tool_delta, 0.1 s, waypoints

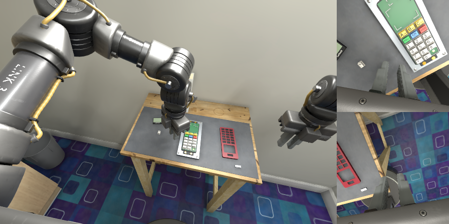R 379 430 259, 0 100 0, 96 0 -29, 18. L 22 483 333, 0 100 0, 50 0 -87, 18. Base. Camera 541, 0 73 68, 100 0 0

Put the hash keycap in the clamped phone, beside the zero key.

R500500500500500501500 L474445520500500425500 B501500500
